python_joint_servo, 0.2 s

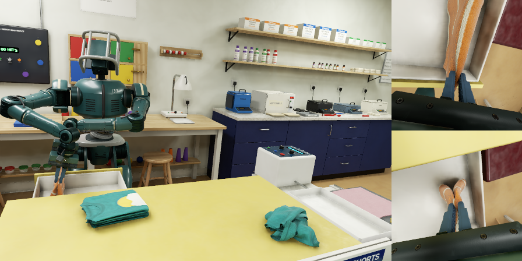R joints 88 35 -105 90 -95 88 -124, 474 -213 829, -9 -23 -97, 2 -97 23, 8. L joints 74 -13 -95 86 -108 75 -81, 305 -210 829, 1 -23 -97, -2 -97 23, 9. Torso joints 355. Base. Camera 1730 -149 1368, -89 40 -23, 39 92 8
right.servo_j([1.529, 0.613, -1.825, 1.576, -1.663, 1.540, -2.167])
right.gripper.move(0.008)
left.servo_j([1.296, -0.235, -1.653, 1.494, -1.892, 1.304, -1.412])
left.gripper.move(0.009)
torso.move(0.355)
base.move(0.000, 0.000, 0.000)

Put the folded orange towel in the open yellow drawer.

right.servo_j([1.505, 0.527, -1.863, 1.531, -1.709, 1.562, -2.117])
right.gripper.move(0.007)
left.servo_j([1.248, -0.149, -1.678, 1.569, -1.954, 1.207, -1.406])
left.gripper.move(0.006)
